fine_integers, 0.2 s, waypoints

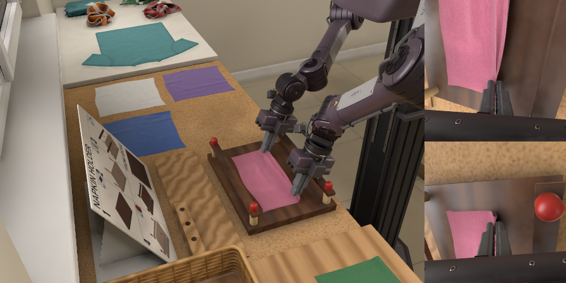R 322 -56 46, 34 0 -94, -94 2 -34, 2. L 326 147 44, 34 -2 -94, -94 2 -34, 2. Base. Camera 777 872 814, -24 -78 -58, -94 33 -5
32219,-5622,4570,-20172,20486,-3516,225,32598,14673,4352,-20072,20632,-3752,236,0,0,0

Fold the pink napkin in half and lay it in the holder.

32197,-5622,4515,-20173,20483,-3525,1525,32613,14668,4415,-20070,20629,-3753,1536,-1,3,0
